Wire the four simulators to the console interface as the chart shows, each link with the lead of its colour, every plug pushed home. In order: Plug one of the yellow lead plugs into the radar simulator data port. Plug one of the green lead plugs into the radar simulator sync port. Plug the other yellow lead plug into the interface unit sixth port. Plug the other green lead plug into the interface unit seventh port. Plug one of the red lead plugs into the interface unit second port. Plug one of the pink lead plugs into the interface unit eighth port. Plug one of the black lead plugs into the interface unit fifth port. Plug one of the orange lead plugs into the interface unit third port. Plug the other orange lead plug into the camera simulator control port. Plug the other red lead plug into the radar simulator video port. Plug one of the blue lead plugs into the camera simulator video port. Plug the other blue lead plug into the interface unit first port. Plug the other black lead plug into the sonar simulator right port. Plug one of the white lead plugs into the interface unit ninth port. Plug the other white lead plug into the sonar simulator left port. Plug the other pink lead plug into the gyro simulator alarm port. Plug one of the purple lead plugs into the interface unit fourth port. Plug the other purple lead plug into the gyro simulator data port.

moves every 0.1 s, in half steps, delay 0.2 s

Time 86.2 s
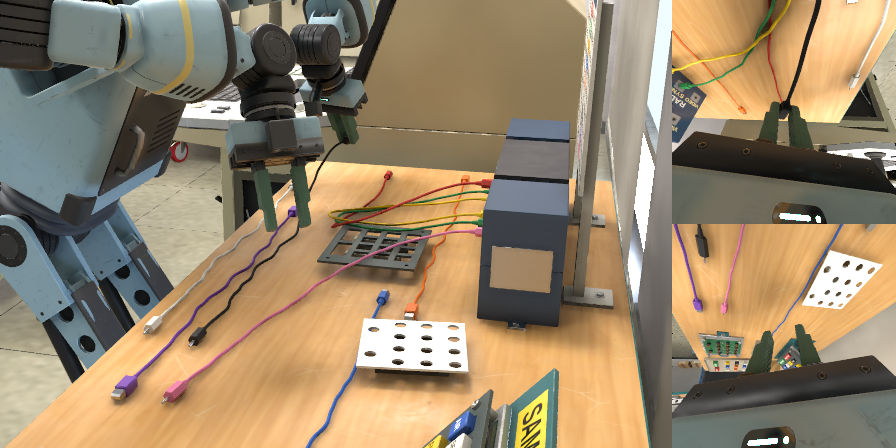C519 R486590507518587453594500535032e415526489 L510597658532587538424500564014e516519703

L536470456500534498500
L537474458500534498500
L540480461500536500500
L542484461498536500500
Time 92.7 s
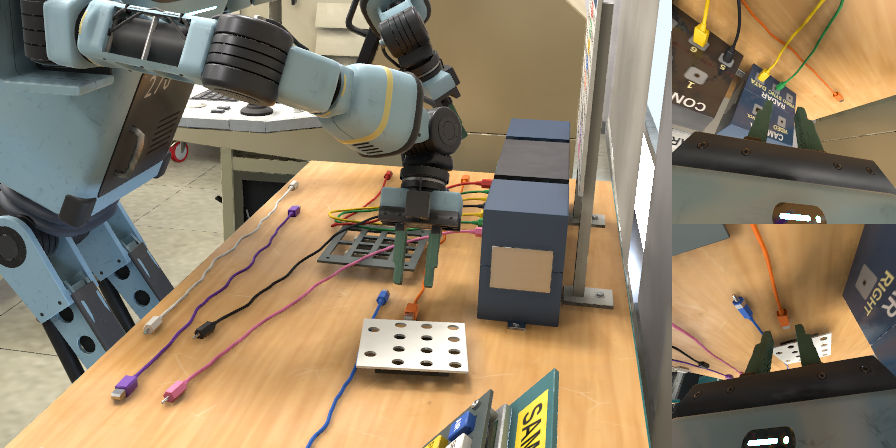C519 R527621536488587451597500476032e474542526 L558595654547586518464500593031e514519713

L515506550500464500500
L512508549500464500500e499502504
L513510550500462500500
L515512550500462500500
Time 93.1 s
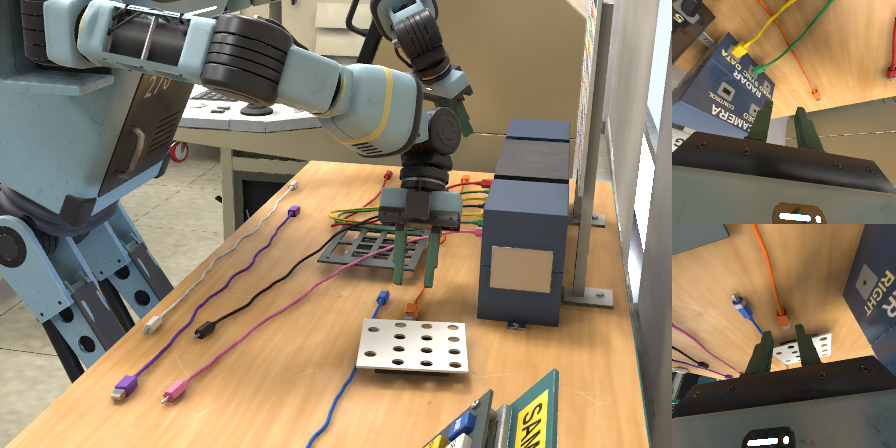C519 R527621536488587451597500476032e473542526 L561596665540586530440500580031e514520715

L513518550502464500500
L512518549500464500500
L512520549500464500500
L514522548500464500500
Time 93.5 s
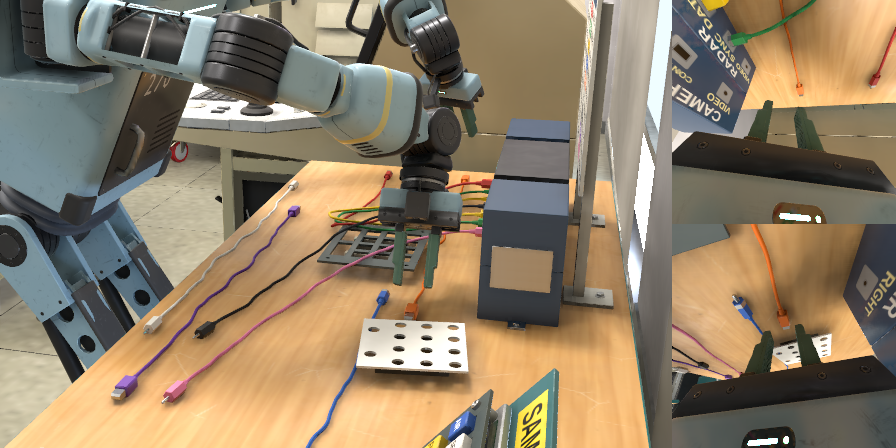C519 R527621536488587451597500476032e473542527 L564599676530586540420500560031e514523716

L513528550500462500500
L513534550500464500500
L513554550500470500500
L512570547500478498500
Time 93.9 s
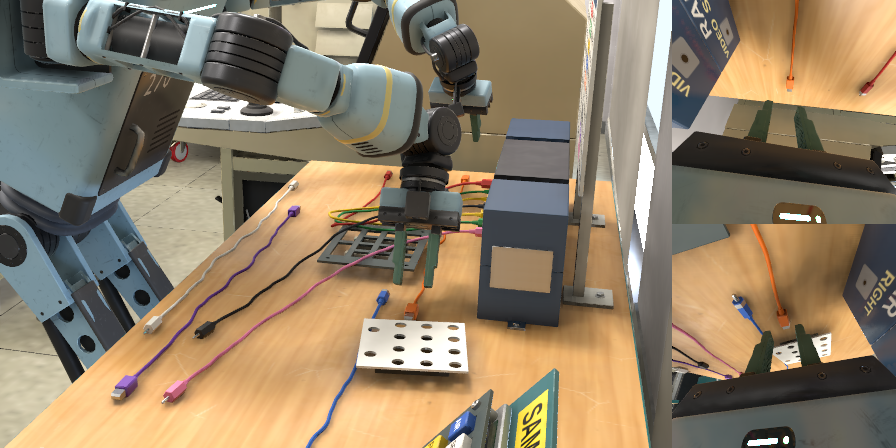C519 R527621536488587452597500476032e473542527 L567606687517587547406500535031e514528717

L508566533500488498500
L504550517
L501528506
hold
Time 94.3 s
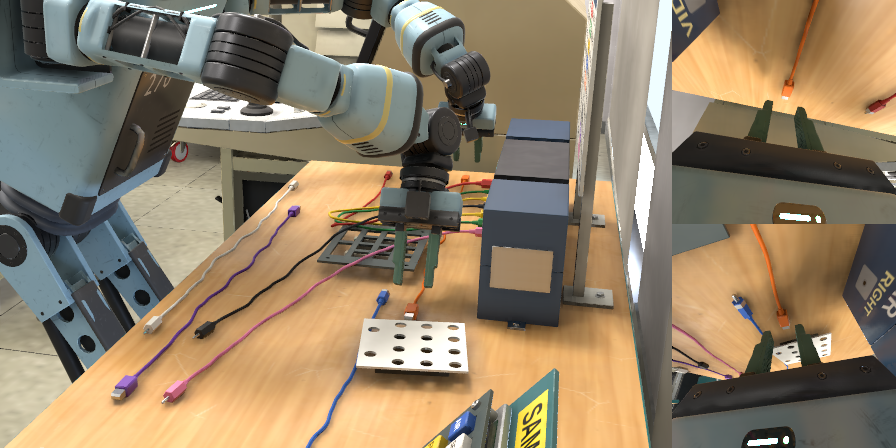C519 R527621536488587451597500476032e473542527 L569619695512587548403500524031e515536717

hold
hold
R501518496
R500536492498502500497
R500542490
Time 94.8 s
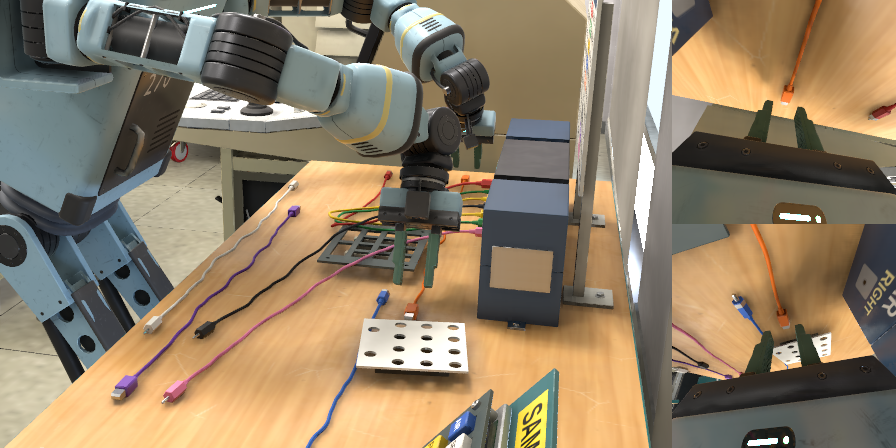C519 R527622536488587452597500476032e474542527 L569620695513587548403501525031e515537717

R500536490
R499522494
hold
hold
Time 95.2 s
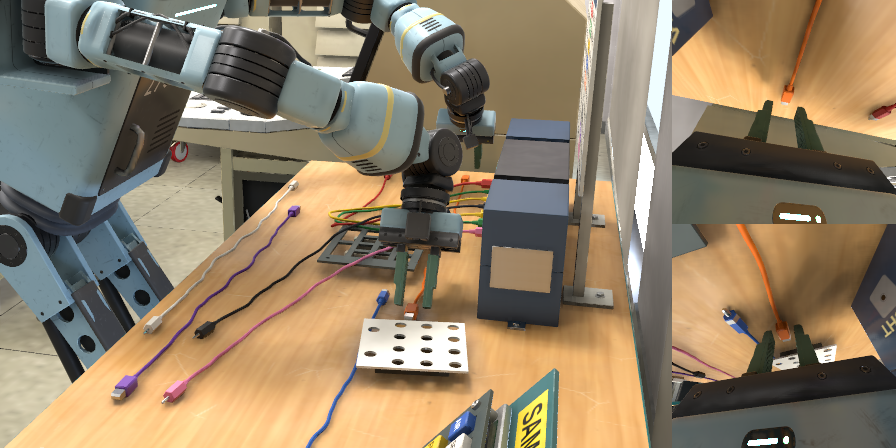C519 R527630534487586451597500475029e474547528 L569620695513587548403501525031e515537717

R500500500501500498472
hold
R500500500500500500500
hold
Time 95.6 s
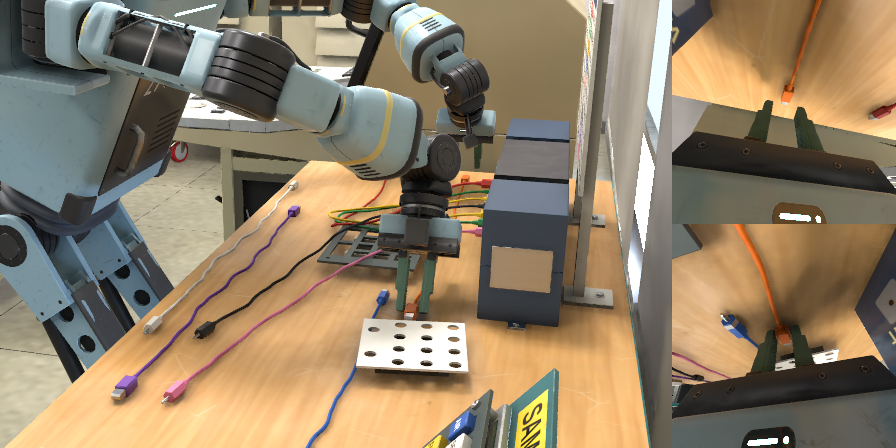C519 R527630534488587451597500475015e473547528 L569620695513587548403501525031e515537717

R500500500
hold
hold
L501518504500500502500
L500538510500500502497
